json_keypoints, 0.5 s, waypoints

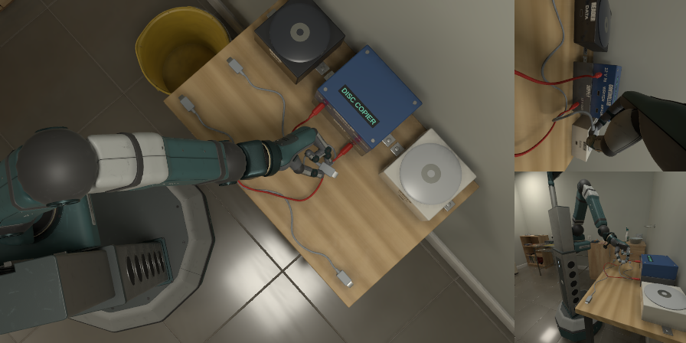R 16 -565 120, -56 -53 -64, 69 -73 0, 6, tips 16 30 124, 16 58 125, 7 45 63. Base. Camera -83 -402 1373, 9 -3 -100, -22 -97 1
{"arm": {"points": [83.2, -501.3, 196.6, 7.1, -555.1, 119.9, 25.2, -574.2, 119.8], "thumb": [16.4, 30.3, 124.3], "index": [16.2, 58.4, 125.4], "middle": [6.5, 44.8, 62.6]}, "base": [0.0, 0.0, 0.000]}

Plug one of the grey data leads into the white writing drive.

{"arm": {"points": [83.0, -501.6, 196.6, 8.5, -557.1, 120.0, 22.1, -571.7, 119.9], "thumb": [17.7, 40.2, 121.8], "index": [17.6, 49.0, 122.3], "middle": [6.5, 44.8, 62.5]}, "base": [-63.7, -3.2, 0.101]}
